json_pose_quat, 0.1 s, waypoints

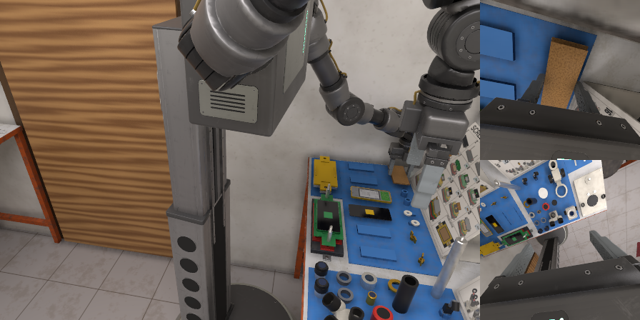R 380 -240 481, 0 0 -100, 0 -100 0, 110. L 488 537 26, 0 0 -100, 99 15 0, 57. Base. Camera 267 -738 775, -28 80 -53, 94 34 1
{"right": {"position": [0.380, -0.240, 0.481], "rotation": [0.000, 1.000, 0.000, 0.000], "gripper": 0.110}, "left": {"position": [0.488, 0.537, 0.026], "rotation": [0.001, -0.651, -0.759, -0.001], "gripper": 0.057}, "base": [0.000, 0.000, 0.000]}

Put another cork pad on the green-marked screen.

{"left": {"position": [0.486, 0.534, 0.037], "rotation": [0.001, -0.651, -0.759, -0.002], "gripper": 0.048}}
